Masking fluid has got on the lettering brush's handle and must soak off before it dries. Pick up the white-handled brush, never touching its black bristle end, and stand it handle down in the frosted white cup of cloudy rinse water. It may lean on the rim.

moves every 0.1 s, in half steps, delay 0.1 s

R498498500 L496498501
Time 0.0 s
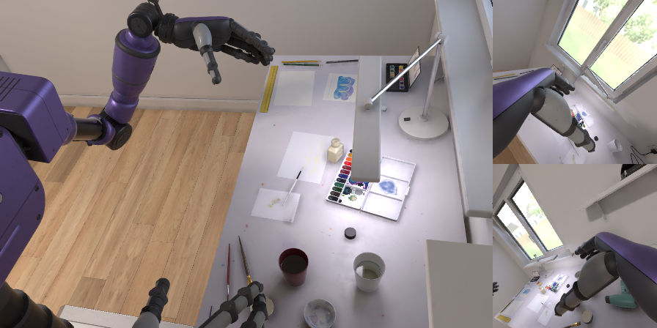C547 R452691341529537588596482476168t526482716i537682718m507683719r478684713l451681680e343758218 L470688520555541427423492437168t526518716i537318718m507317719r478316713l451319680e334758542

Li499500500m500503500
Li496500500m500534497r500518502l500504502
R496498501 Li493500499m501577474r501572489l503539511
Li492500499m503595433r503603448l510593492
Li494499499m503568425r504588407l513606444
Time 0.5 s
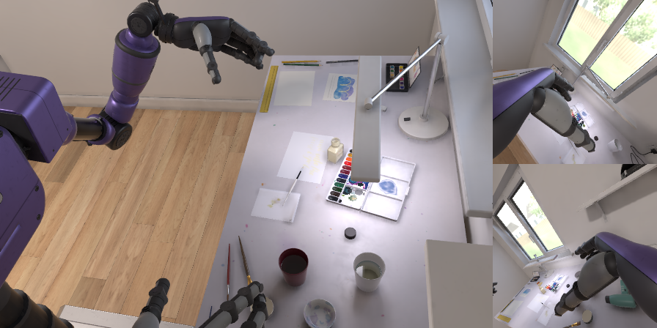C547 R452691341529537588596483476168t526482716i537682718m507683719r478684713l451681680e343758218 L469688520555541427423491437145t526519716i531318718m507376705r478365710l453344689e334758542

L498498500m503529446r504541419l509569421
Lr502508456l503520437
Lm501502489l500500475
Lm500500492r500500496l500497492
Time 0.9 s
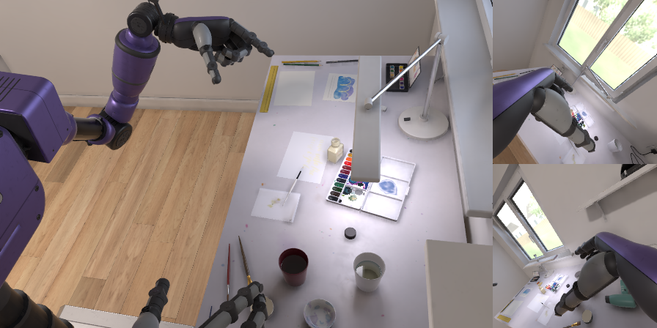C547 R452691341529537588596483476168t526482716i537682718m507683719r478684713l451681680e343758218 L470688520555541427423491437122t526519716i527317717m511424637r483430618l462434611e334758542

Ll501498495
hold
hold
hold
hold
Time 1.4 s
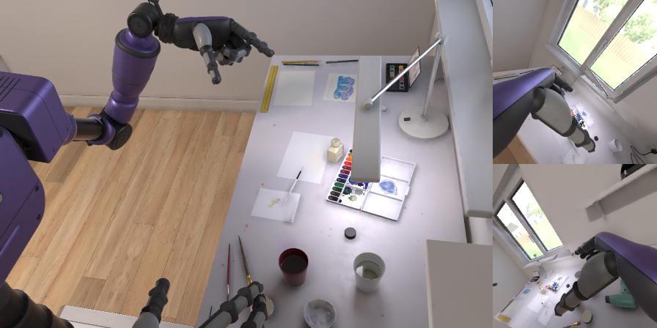C547 R452691341529537588596483476168t526482716i537682718m507683719r478684713l451681680e343758218 L470688520555541427423491437122t526519716i527317717m511424630r483430616l463432605e334758542

L503512495502506500500t500498501i499510502
L510528490504514499500t500490501i499518502
L517544486506520499500t500487502i500518502
L521554483508524500500t500486501i500513500
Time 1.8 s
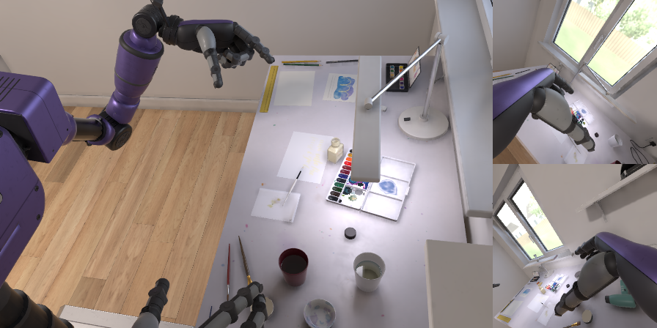C547 R452691341529537588596483476168t526482716i537682718m507683719r478684713l451681680e343758218 L471691518551542425419493441115t526517716i526328719m511424630r483430616l463432605e334758542

L524566477510528500500i500512500
L527574472512528499500i500511500
L530582469514528499500t500496498i500512500
L532582467515526501500t500490500i500512500
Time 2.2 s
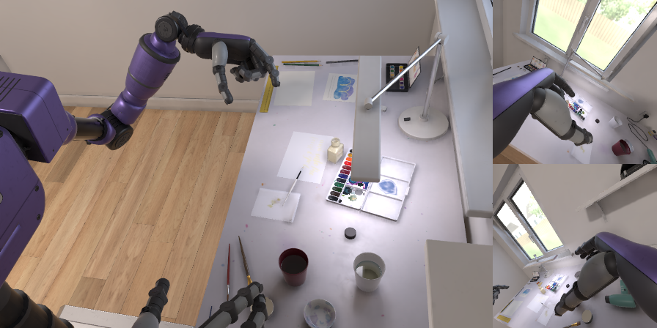C547 R452691341529537588596483476168t526482716i537682718m507683719r478684713l451681680e343758218 L476708512531550419407497463091t527502718i526347719m511424630r483430616l463432605e335758542

L532582467516524501500t500488500i500512500
L532580467516524501500t500488500i500512500
L529580465518524500500t500489500i500512500
L530578467520524500500t500489500i500512494
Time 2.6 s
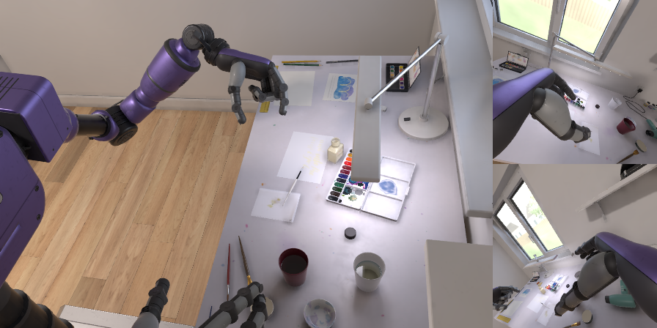C547 R452691341529537588596483476168t526482716i537682718m507683719r478684713l451681680e343758218 L482727504511559420401499485069t527488718i526362719m511424630r483430616l463432605e340755544

L528574467522522499500t500489500i501512487
L528572467522522497500t500489500i502512480
L526568468522522495500t500489500i502509485
L526566468523524495500t500489498i501503492
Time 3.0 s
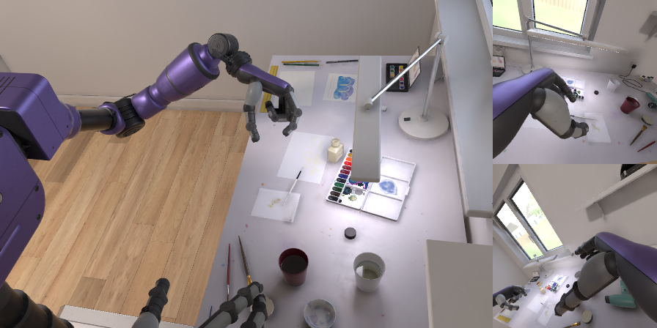C547 R452691341529537588595483476168t526482716i537682718m507683719r478684713l451681680e343758218 L488744497494570429400499507047t527475718i528380702m511424630r483430616l463432605e348750547

L524564466525524493500t500489491i500502498e560484493
L524564466525522491500t501489486
L522568467523520491500t502489481
L520570469519516492500t500496490
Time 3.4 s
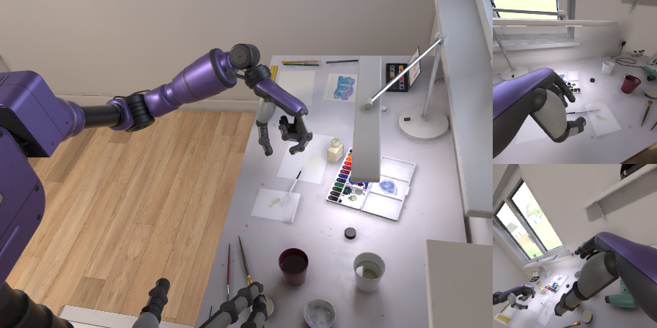C547 R452691341529537588596483476168t526482716i537682718m507683719r478684713l451681680e343758218 L493760491482581445404499529030t528459707i529382698m511424630r483430616l463432605e359745547

L518566472510508492500t500498493
L513558475505500493500t500499497
L506544482t501497497
L502532489t500499503i501503499m500500499r500499499l500500498
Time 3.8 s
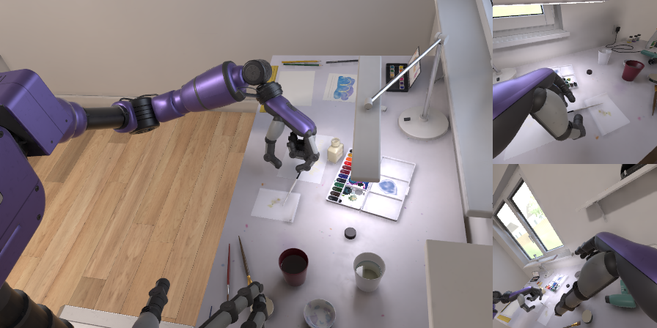C547 R452691341529537588596483476168t526482716i537682718m507683719r478684713l451681680e343758218 L497774486480585452407499536026t528456696i529382698m511424630r483430616l463432605e365746544

L501514496t500500502i500501500m500499500r500499500l500500499
Lt500499500i500502499m500499500
Lt501498497i500499500m500500501r500500501
hold
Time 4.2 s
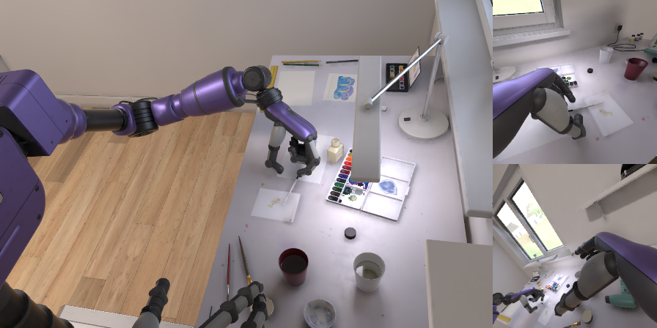C547 R452691341529537588596483476168t526482716i537682718m507683719r478684713l451681680e343758218 L497777485482586451406500535025t528455698i529384698m511423629r483429615l462432604e363749543

hold
hold
L496498501
hold
L496498501
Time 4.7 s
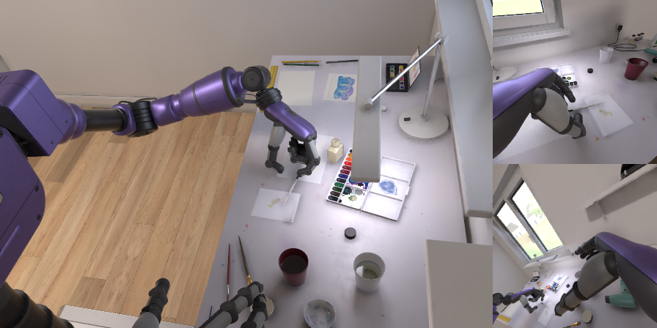C547 R452691341529537588596483476168t526482716i537682718m507683719r478684713l451681680e343758218 L497777485482586452406500534024t529453696i529383698m511424630r483430616l462432604e363749543

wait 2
L498500498t500494500i500505500
L499502496t500492500
L501504494
L502504491i500505500
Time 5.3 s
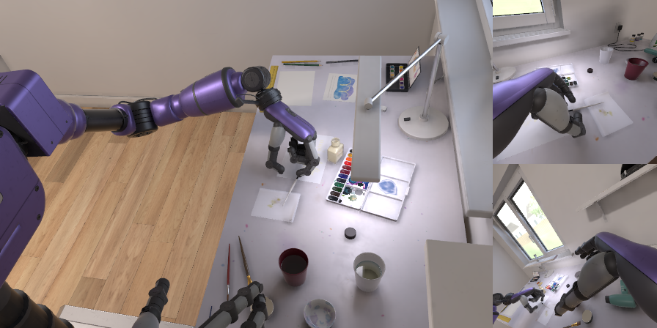C547 R452691341529537588596483476168t526482716i537682718m507683719r478684713l451681680e343758218 L497778484482586452406500534017t529448696i529386698m511424630r483430616l462432604e363749542

L502504491t500501499i500502499m500500499r500500499l501500499
L502504491t500501500i500503500m500499500r499500500l501500500
L501506494i500502499r500500499
L501506494t500498499i500504499m500500496r500499496l500499497
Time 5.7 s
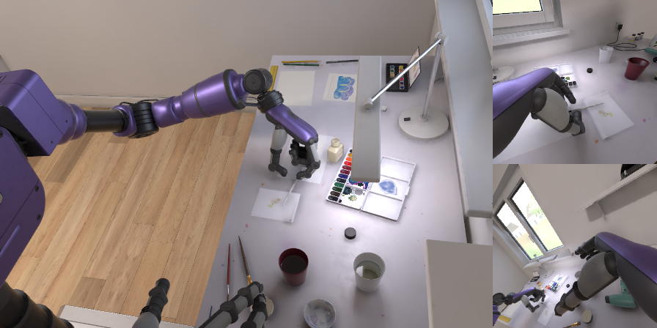C547 R452691341529537588596483476168t526482716i537682718m507683719r478684713l451681680e343758218 L498779483482586452406500534014t529446695i530389697m511424629r483430615l463432604e364749541

L501504494t500499500i500501500m500500501r501500500l501500500
L501504494t500498499i500503499m500500498r500500498l500500499
L501506496t500500501i500500501m500500503r500500502l501501502
L499508496t500498499i500503499m500500498r499500498l500500499
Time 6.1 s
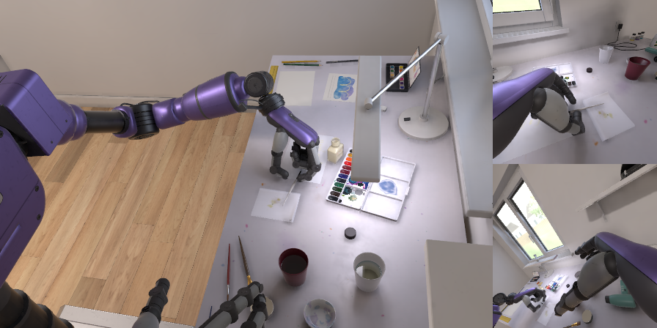C547 R452691341529537588596483476168t526482716i537682718m507683719r478684713l451681680e343758218 L499781481482586452406500534012t529445695i530391697m511424628r483430614l463431603e364750540

L499508496t500501501i500500501m500500502r500500502l500500502
L499508496l500500501
L500508498500502500500r500500502
L498510498
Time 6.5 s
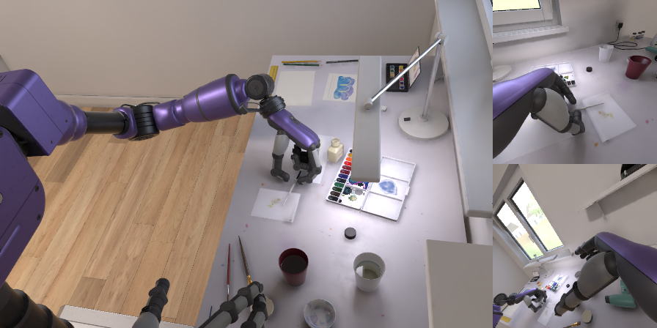C547 R452691341529537588596483476168t526482716i537682718m507683719r478684713l451681680e343758218 L499783480482586451406500534011t529445696i530391698m511424629r483430615l462432604e364751540

L498510500
L498510500
L498508500
L496510501
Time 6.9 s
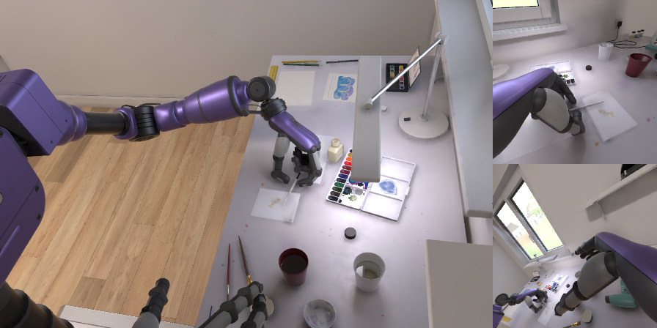C547 R452691341529537588596483476168t526482716i537682718m507683719r478684713l451681680e343758218 L499785480481586452407500536012t529446696i530391698m511424629r483430615l462432604e365751539

L496510501
L498498500
hold
hold
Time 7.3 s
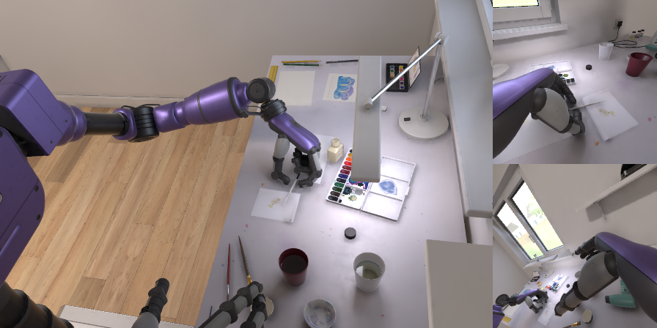C547 R452691341529537588596483476168t526482716i537682718m507683719r478684713l451681680e343758218 L500786480482586452406500535012t529446696i530391698m511424629r483430615l462432604e364752539

hold
L496498501i499500500
hold
Lt500495500i500503500
Lt500494500i501505500
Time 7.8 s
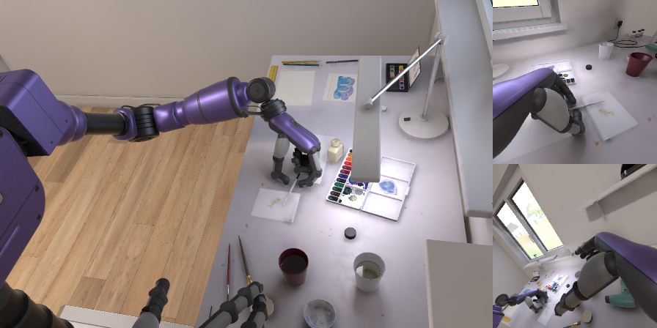C547 R452691341529537588596483476168t526482716i537682718m507683719r478684713l451681680e343758218 L499786480482586452406500535012t529446696i530391698m511424629r483430615l462432604e364752539

Li501505500
Li501505500
Lt500499500i500505500
Lt500498500i500505500
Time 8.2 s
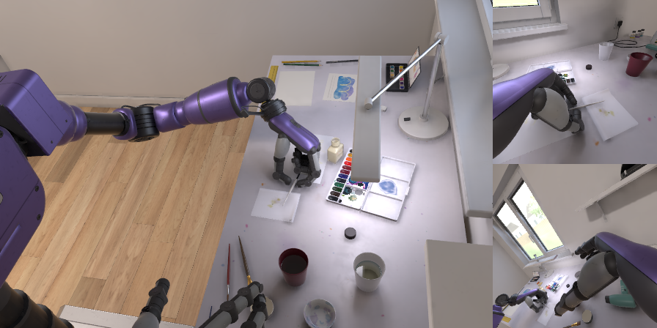C547 R452691341529537588596483476168t526482716i537682718m507683719r478684713l451681680e343758218 L499786480482586452406500535004t529440696i531396698m511424629r483430615l462432604e364752539

Lt500497500i500505500
Lt500496500i501506500
Lt500496500i501506500
Lt500496499i501506499
